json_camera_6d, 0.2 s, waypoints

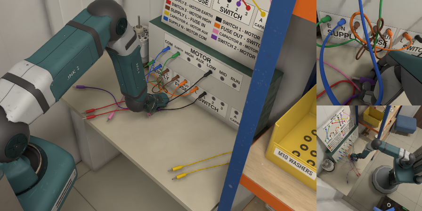R -17 6 1317, -22 34 91, 90 -30 33, 2, tips 19 33 107, 18 57 108, 6 43 74. Base. Camera 1717, 1 -72 -70
{"arm": {"position": [-0.017, 0.006, 1.317], "rotation": [-0.386, -0.892, 0.235, 0.895, -0.301, 0.328], "gripper": 0.002, "thumb": [0.019, 0.033, 0.107], "index": [0.018, 0.057, 0.108], "middle": [0.006, 0.043, 0.074]}, "base": [0.000, 0.000, 0.000]}

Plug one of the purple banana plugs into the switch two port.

{"arm": {"position": [-0.018, 0.008, 1.319], "rotation": [-0.387, -0.891, 0.235, 0.895, -0.302, 0.329], "gripper": 0.000, "thumb": [0.019, 0.043, 0.102], "index": [0.020, 0.047, 0.102], "middle": [0.006, 0.043, 0.072]}, "base": [0.000, 0.000, 0.000]}
